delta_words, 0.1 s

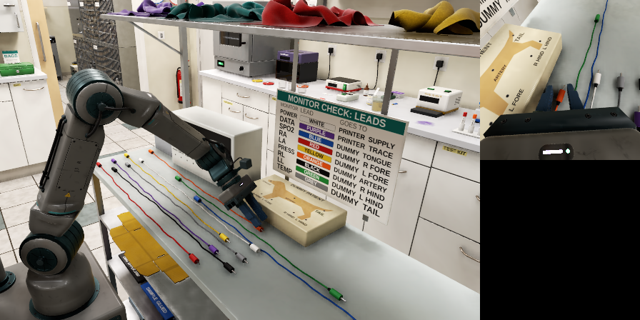R 60 542 835, 62 70 -34, -48 0 -88, 28. Base. Camera 1437, 0 40 92, 100 -1 0

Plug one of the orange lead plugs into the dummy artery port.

R down 6 near 1 tipaway 0 B500500500
